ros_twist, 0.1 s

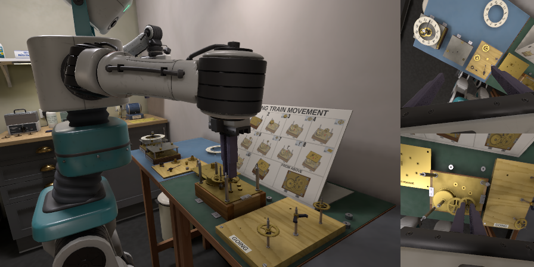R 359 -267 108, 0 0 -100, 0 -100 0, 12. L 353 239 317, 0 0 -100, 61 -79 0, 128. Base. Camera 1 -772 357, 46 86 -21, 87 -49 -7

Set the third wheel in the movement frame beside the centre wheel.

right_twist: {linear: {x: 0.000, y: 0.000, z: 0.065}, angular: {x: 0.00, y: 0.00, z: 0.00}}
right_gripper: {position: 0.012}
left_twist: {linear: {x: 0.000, y: 0.000, z: 0.000}, angular: {x: 0.00, y: 0.00, z: 0.00}}
left_gripper: {position: 0.128}
cmd_vel: {linear: {x: 0.000, y: 0.000}, angular: {z: 0.00}}
